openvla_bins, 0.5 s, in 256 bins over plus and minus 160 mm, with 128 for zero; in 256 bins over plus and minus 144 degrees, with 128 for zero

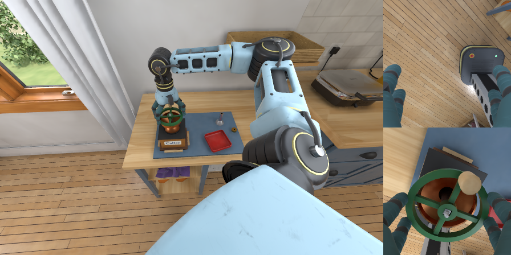R -93 -56 576, 0 65 76, 89 -35 30, 98, tips 19 -56 131, 19 58 131, -19 57 131, -19 -57 132. L -458 332 155, 0 65 76, 70 -55 46, 112, tips 19 66 131, 19 -66 131, -19 -66 131, -19 66 131. Base. Head -46 50. Camera 1378, 0 -65 -76

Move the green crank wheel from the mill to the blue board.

140 93 107 128 130 130 187 128 130 128 128 125 127 128 126 127 128 131 128 128 128 128 128 128 128 255 128 128 128 128 128 128 128 128 128 128 128 128 128 128 128 128 128
